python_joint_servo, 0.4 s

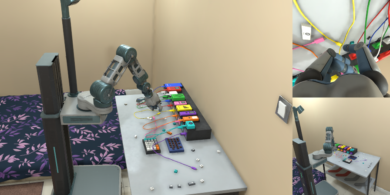R joints 51 -90 36 122 0 -10 0, 525 160 52, 41 33 -85, 66 53 53, 0, tips 0 21 128, 20 0 158, 0 -19 95, -20 0 158. Torso joints 584. Base. Camera 322 -1707 1115, 6 89 -46, 100 -6 2
arm.servo_j([0.884, -1.563, 0.629, 2.133, 0.005, -0.178, -0.001])
arm.gripper.move(0.000)
arm.move_thumb(0.000, 0.021, 0.128)
arm.move_index(0.020, 0.000, 0.158)
arm.move_middle(0.000, -0.019, 0.095)
arm.move_ring(-0.020, 0.000, 0.158)
torso.move(0.584)
base.move(0.000, 0.000, 0.000)

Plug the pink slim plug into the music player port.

arm.servo_j([0.902, -1.559, 0.711, 2.144, -0.028, -0.275, -0.045])
arm.move_thumb(0.000, 0.027, 0.122)
arm.move_middle(0.000, -0.023, 0.098)
arm.move_ring(-0.021, 0.000, 0.159)
